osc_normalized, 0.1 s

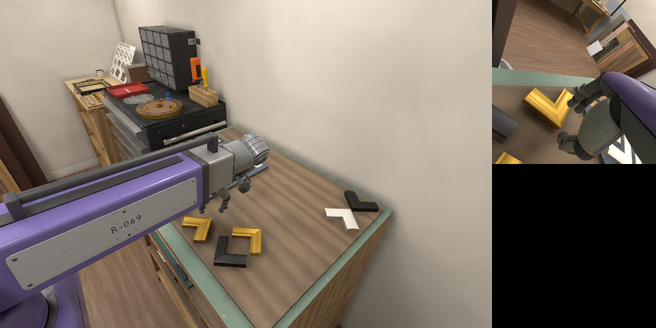R 482 145 79, -1 3 -100, -76 65 3, 40, tips 15 20 122, 24 75 123, 6 75 123, -8 32 78, -19 33 70. Base. Camera 244 -320 590, 51 65 -57, 79 -61 1

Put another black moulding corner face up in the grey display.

[-0.036, -0.138, -0.025, 0.001, 0.005, -0.011, 0.15, 0.000, 0.000, 0.000, 0.000, 0.000, 0.000, 0.000, 0.000, 0.000, 0.000, 0.000, 0.000, 0.000, 0.000, 0.000, 0.000, 0.000, 0.000]
